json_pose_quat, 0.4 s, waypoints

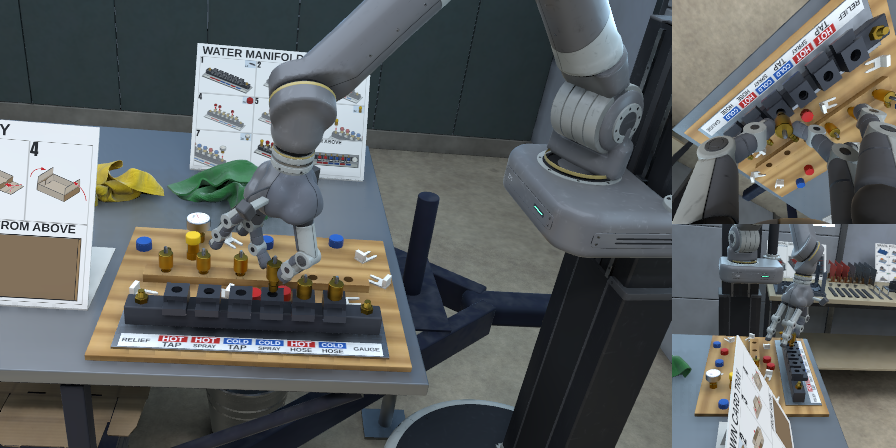R 604 132 139, 7 -8 -99, 69 -72 11, 19, tips 0 -23 175, 30 99 175, 0 20 178, -30 99 175. Camera 699 988 707, -18 -85 -49, -98 15 10
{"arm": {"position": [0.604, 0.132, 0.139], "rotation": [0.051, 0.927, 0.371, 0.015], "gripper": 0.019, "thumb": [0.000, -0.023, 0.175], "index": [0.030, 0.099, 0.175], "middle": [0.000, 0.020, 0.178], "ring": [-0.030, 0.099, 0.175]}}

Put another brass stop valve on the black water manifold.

{"arm": {"position": [0.605, 0.132, 0.136], "gripper": 0.004, "thumb": [0.000, -0.012, 0.171], "index": [0.030, 0.096, 0.176], "middle": [0.000, 0.003, 0.171], "ring": [-0.030, 0.096, 0.176]}}
